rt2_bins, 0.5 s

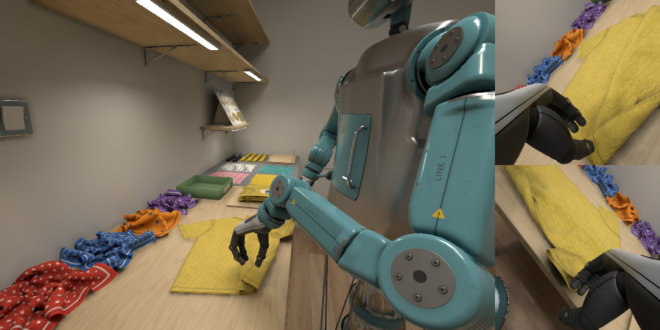R 192 -221 853, -24 -1 -97, 97 4 -24, 31, tips 15 24 124, 21 70 125, 4 70 125. L 359 71 853, -3 1 -100, -91 42 4, 23, tips 15 -28 125, 21 -66 125, 4 -66 125. Base. Camera 336 620 1220, 6 -97 -22, -100 -7 1

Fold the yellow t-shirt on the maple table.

0 128 128 128 128 128 128 172 128 128 128 128 128 128 128 128 128 133 125 98 127 124 114 192 128 128 128 128 128 128 128 128 128 128 128 128
